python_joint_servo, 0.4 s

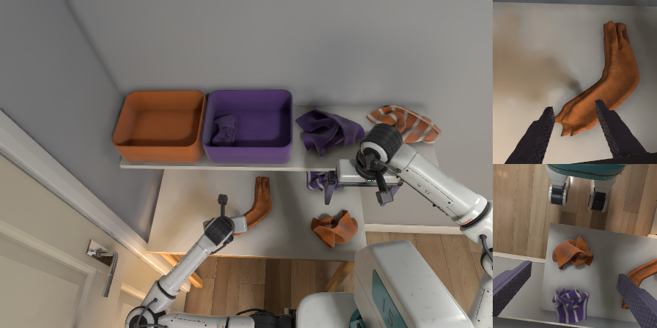R joints 155 -2 -121 61 -21 103 -128, 372 13 1115, 0 0 -100, 0 100 0, 128. L joints -7 84 22 133 -102 84 50, 410 368 835, 45 -1 -89, 15 -99 8, 61. Torso joints 188. Base. Camera -3 202 1923, 51 11 -86, 6 -99 -8
right.servo_j([2.705, -0.043, -2.109, 1.063, -0.359, 1.795, -2.231])
right.gripper.move(0.128)
left.servo_j([-0.120, 1.467, 0.382, 2.322, -1.773, 1.473, 0.881])
left.gripper.move(0.061)
torso.move(0.188)
base.move(0.000, 0.000, 0.000)

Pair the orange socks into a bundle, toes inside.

right.servo_j([2.705, -0.042, -2.110, 1.069, -0.359, 1.790, -2.230])
left.servo_j([0.173, 1.429, 0.084, 2.231, -1.724, 1.549, 0.956])
torso.move(0.190)
